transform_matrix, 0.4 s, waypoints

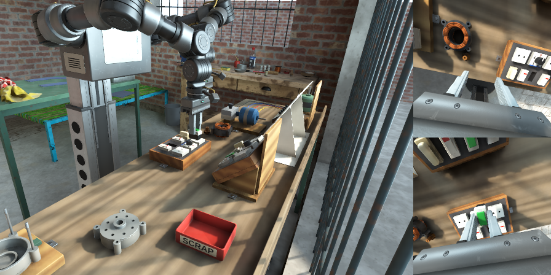R 560 -105 130, 1 0 -100, -7 -100 -1, 23. L 464 100 158, 0 0 -100, 0 -100 0, 60. Base. Camera 978 -828 457, -42 82 -39, 88 48 6
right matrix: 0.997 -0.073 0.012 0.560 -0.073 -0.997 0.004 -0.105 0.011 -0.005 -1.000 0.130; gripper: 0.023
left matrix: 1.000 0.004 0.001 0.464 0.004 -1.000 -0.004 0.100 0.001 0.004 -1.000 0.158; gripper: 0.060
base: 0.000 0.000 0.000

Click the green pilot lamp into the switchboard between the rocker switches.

right matrix: 1.000 -0.016 0.002 0.479 -0.016 -1.000 0.000 -0.103 0.002 0.000 -1.000 0.128; gripper: 0.012
left matrix: 1.000 0.004 0.002 0.464 0.004 -1.000 -0.004 0.100 0.002 0.004 -1.000 0.157
